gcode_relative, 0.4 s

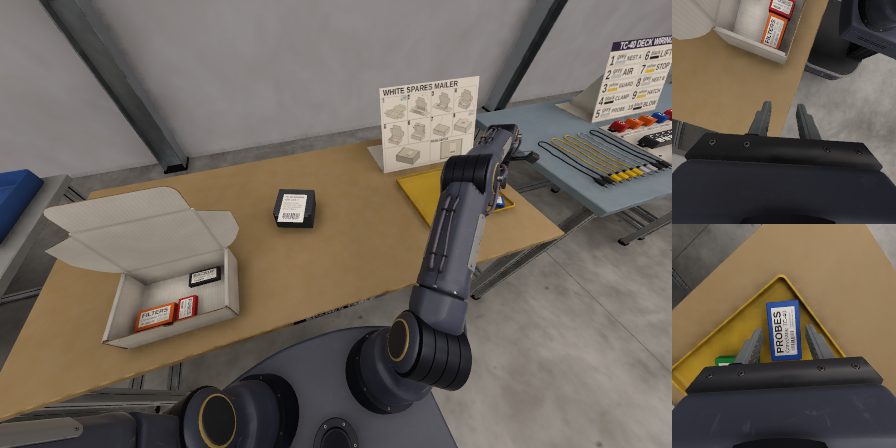R 413 -721 38, -21 -31 -93, -83 56 0, 61. L 255 514 197, 8 -33 -94, -97 -24 0, 36. Base. Head -18 52. Camera 44 -24 598, 58 -19 -79, -31 -95 0

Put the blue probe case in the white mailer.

T1 G91 G1 X-1.6 Y-0.8 Z-11.4
